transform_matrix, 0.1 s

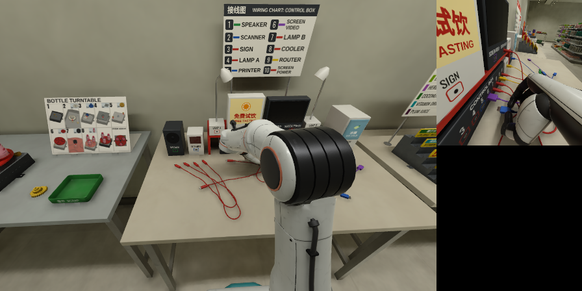R 692 -76 38, 49 -7 -87, -6 -100 5, 3, tips 23 49 154, 26 81 157, 9 64 89, -14 61 80, -31 60 72. Base. Head -3 37. Camera 29 152 622, 80 -4 -60, -5 -100 0
matrix: 0.867 -0.063 0.494 0.692 -0.032 -0.997 -0.071 -0.076 0.497 0.045 -0.867 0.038; gripper: 0.003; thumb: 0.023 0.049 0.154; index: 0.026 0.081 0.157; middle: 0.009 0.064 0.089; ring: -0.014 0.061 0.080; little: -0.031 0.060 0.072
base: 0.000 0.000 0.000
head: -0.051 0.644

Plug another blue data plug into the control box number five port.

matrix: 0.858 -0.064 0.509 0.717 -0.034 -0.997 -0.069 -0.073 0.512 0.042 -0.858 0.031; gripper: 0.000; thumb: 0.025 0.060 0.150; index: 0.028 0.069 0.151; little: -0.030 0.059 0.072
